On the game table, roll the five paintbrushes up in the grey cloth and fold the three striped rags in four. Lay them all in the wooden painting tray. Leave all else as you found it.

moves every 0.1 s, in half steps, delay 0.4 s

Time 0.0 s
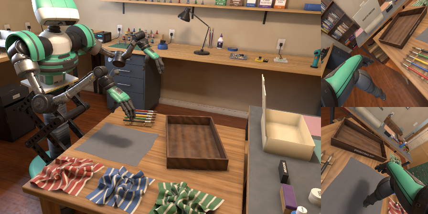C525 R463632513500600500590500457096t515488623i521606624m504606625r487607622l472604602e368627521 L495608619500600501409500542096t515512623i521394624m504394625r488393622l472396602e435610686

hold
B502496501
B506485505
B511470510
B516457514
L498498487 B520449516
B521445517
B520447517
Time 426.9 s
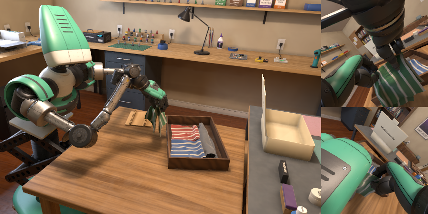C525 R505622505508600505600492501000t516542622i523558624m506557623r490543556l478542551e430633461 L504618524556583496417556499000t516459623i524445625m506446624r490457556l478459551e464609610

hold
hold
hold
hold
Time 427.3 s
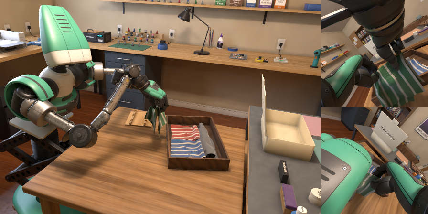C525 R505622505508600505600492501000t516542622i523558624m506557623r490543556l478542551e430633461 L504618524556583496417556499000t516459623i524445625m506446624r490457556l478459551e464609610

R495502488e497498482 L495502488
R493504475e492496464 L493504475
R491506466e486500463 L491506466
R492506464 L492506464
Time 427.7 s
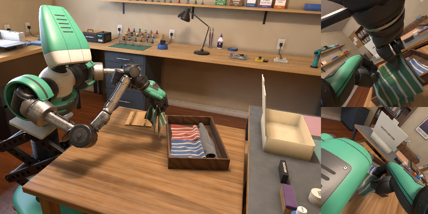C525 R505622505508600505600492501000t516542622i523558624m506557623r490543556l478542551e430633461 L504618524556583496417556499000t516459623i524445625m506446624r490457556l478459551e464609610

R491504466 L490506464
R489506466500502500500 L489508466500502500500
R490506464 L492508464
R492508464 L492510464
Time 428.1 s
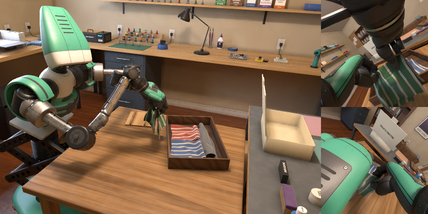C525 R504623501508600505600492501000t516542622i523558624m506557623r490543556l478542551e429633455 L503619520556583496417556499000t516459623i524445625m506446624r490457556l478459551e465610605

R493512467 L491512466
R493514467 L493516467
R494520469 L496520470e500502473
R500524473 L500524473
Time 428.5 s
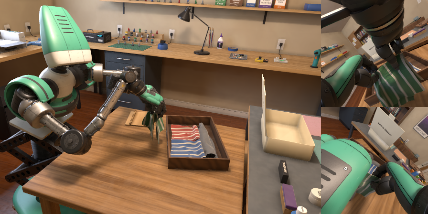C525 R502624493509599505600491500000t516542622i523558624m506557623r490543556l478542551e425635451 L502621512556583495417556499000t516459623i524445625m506446624r490457556l478459551e466610598

R505526476 L503526476
R508526479 L508530479
R515526484 L517526486
R524522490 L524522490
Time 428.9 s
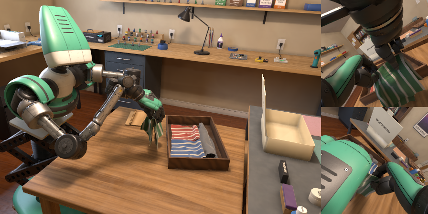C525 R501627486508600505600492500000t516542622i523558624m506557623r490543556l478542551e421638447 L500624505555583495417556499000t516459623i524445625m506446624r490457556l478459551e466611591

R530518496 L531516494
R532514499 L532514497
R532510499 L534512499
R531510501 L535512502e500498506
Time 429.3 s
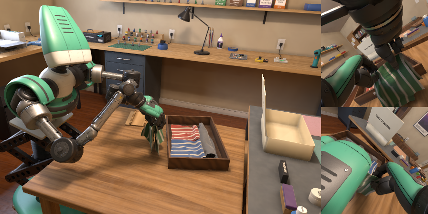C525 R503633482508600505600492500000t516542622i523558624m506557623r490543556l478542551e418640445 L502630501556583495417556500000t516459623i524445625m506446624r490457556l478459551e466614587

R533512501 L535510502e500496506
R533512501 L535510500e501500504
R532510499 L535512500
R533510501 L535512500
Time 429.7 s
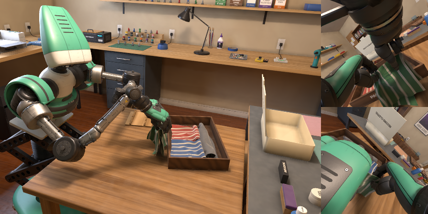C525 R508636481508600505600492500000t516542622i523558624m506557623r490543556l478542551e420640447 L508633500555583495417555500000t516459623i524445625m506446624r490457556l478459551e466615588

R533512501 L534512499
R533514501 L533512501
R532516499501500498500 L533514501498502499500
R532516499 L533516501
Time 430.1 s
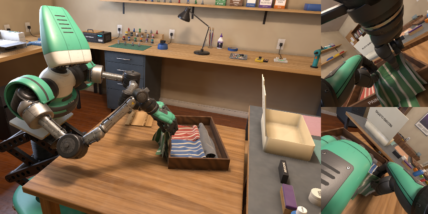C525 R516639481508600505600492500000t516542622i523558624m506557623r490543556l478542551e423638450 L517636500555583495417555500000t516459623i524445625m506446624r490457556l478459551e466615588

R531516501 L532518499
R529514500 L532518499e499502496
R527516500502500499500 L531520501498500499500e499500498
R529518500 L529518500
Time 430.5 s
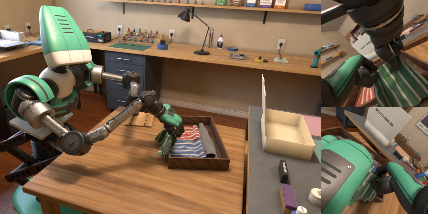C525 R523641481508600505600492501000t516542622i523558624m506557623r490543556l478542551e426636453 L523638500555583495417556500000t516459623i524445625m506446624r490457556l478459551e466617588

R530518498502500499500 L529518500496502499500
R532518499502500499500 L531520501
R531518501503500497500 L533522501496502499500
R529520500504500495500 L529520500
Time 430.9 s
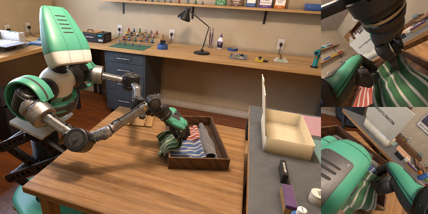C525 R530645481508599506600492501000t516542622i523558624m506557623r490543556l478542551e428635456 L531643501555583494417556500000t516459623i524445625m506446624r490457556l478459551e466617587

R527518500504500495500 L527520500496504499500
R525516499505500497500 L527518500496504499500
R521512500505500497500 L522516502496502501500
R515510498 L516512501
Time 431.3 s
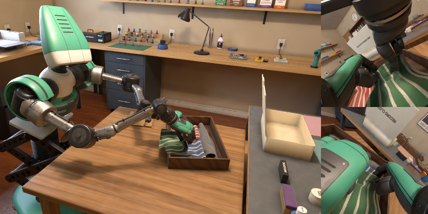C525 R536649481509599509600491501000t516542622i523558624m506557623r490543556l478542551e430633460 L538648501556583492417556499000t516459623i524445625m506446624r490457556l478459551e465619587

L508506500
R502500501501500498500
hold
hold
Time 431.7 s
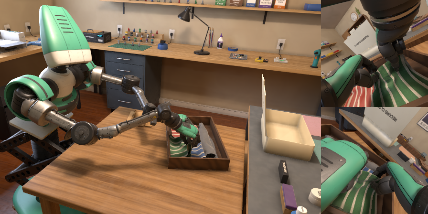C525 R542653481511599512599489501000t516542622i523558624m506557623r490543556l478542551e432631463 L543652501555582489417556500000t516459623i524445625m506446624r490457556l478459551e465621586

hold
L500498500
hold
L500496500
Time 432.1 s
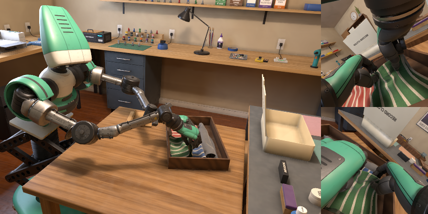C525 R543654481512598512599488500000t516542622i523558624m506557623r490543556l478542551e432631463 L544653501555582488417556499000t516459623i524445625m506446624r490457556l478459551e465622586

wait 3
R506504500502500499500 L506504500498502499500
R513508500505498497500 L512510501496504499500
R515508500506498495500 L516512503496504501500
R515508498506498495500 L516512503496504501500
R515508498506498495500 L515512500496504499500e501500502
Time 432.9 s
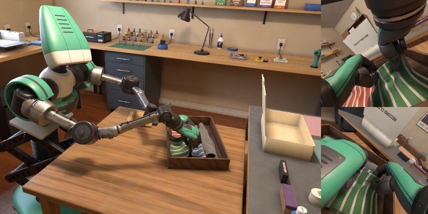C525 R543654481512598512599488500000t516542622i523558624m506557623r490543556l478542551e432631463 L545652501555582488417556499000t516459623i524445625m506446624r490457556l478459551e465622585

R515508498507498496500 L516512501496504499500
R515508500507498496500 L515510500496504499500
R513506500 L512510501496504501500
R506504500502500499500 L506506502
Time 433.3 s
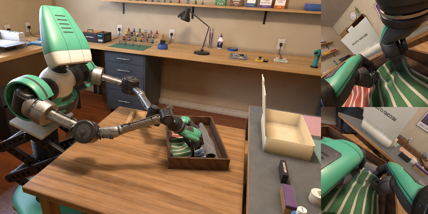C525 R546656481514598516599485501000t516542622i523558624m506557623r490543556l478542551e433630465 L548655501555582485417556500000t516459623i524445625m506446624r490457556l478459551e464623586

R502500501501500498500
hold
hold
hold
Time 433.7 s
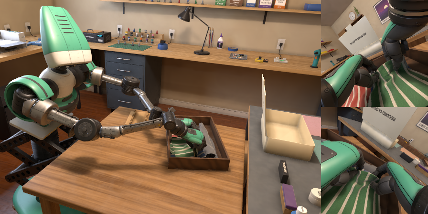C525 R549658481516597521599483502000t516542622i523558624m506557623r490543556l478542551e434628466 L550657501555581481417556501000t516459623i524445625m506446624r490457556l478459551e465623586

hold
R502498499503500497500 L504500499
R507498496504498495500 L508498500498502499500
R510500495504498493500 L510498501
R509498498504498493500 L508500500498502499500
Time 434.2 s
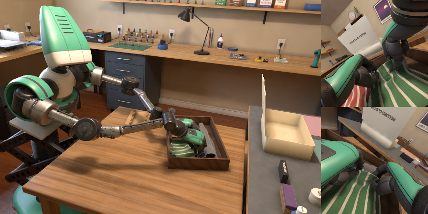C525 R550658481517596521598482502000t516542622i523558624m506557623r490543556l478542551e434628467 L551657501554582480417556501000t516459623i524445625m506446624r490457556l478459551e464624586

R504500499 L504500499498502499500
R502498501
hold
hold
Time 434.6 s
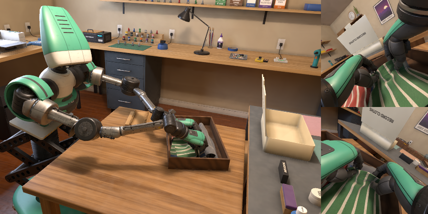C525 R551658481520595524598479503000t516542622i523558624m506557623r490543556l478542551e435628467 L553657501554581479417556501000t516459623i524445625m506446624r490457556l478459551e464624586

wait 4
L498500501
hold
hold
hold
R502496499502498499500t501507498i500496499m500497499r500499501 L504496501500502500500t501491497i499506498m500503498r499500501
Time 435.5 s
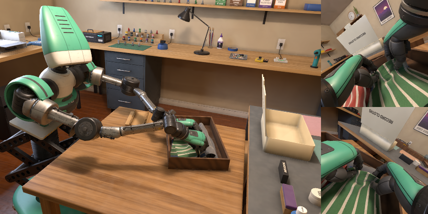C525 R552658481521595524597478503000t516542622i523558624m506557623r490543556l478542551e435628467 L553658501554581478417556502000t516459623i524445625m506446624r490457556l478459551e464624586

R505494497503498497500t500495501i501504501m500505501r500499502l500500502 L508494500498502499500t500503500i500496500m500494500r500501502l500501501
R507494498504498495500t499481502i501513501m500515501r500499505l501497505 L510494501498502499500t499517501i500484500m500483501r500502505l501502506
R507496498504498495500t499477502i501516501m500517501r500498506l501496506 L508496500498504501500t499522502i500481500m500481501r500502508l501502507
R507496498504498495500r500499504l501498506 L508494500498504501500t499519501i500485500m500485501r500501507
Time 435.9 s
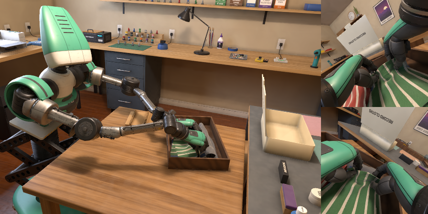C525 R552658481521595524597478503000t516542622i523558624m506557623r490543556l478542551e435628467 L553658501554581478417556502000t516459623i524445625m506446624r490457556l478459551e464624586

R507494498504498495500i500506500 L510492501496504499500l500500504
R507494498504498495500r500500502 L508494500t500503500r500500502l500500502
R507494498502498494500l500500501 L508494502498502499500
R507494498502498494500r500500502 L508494500498504501500
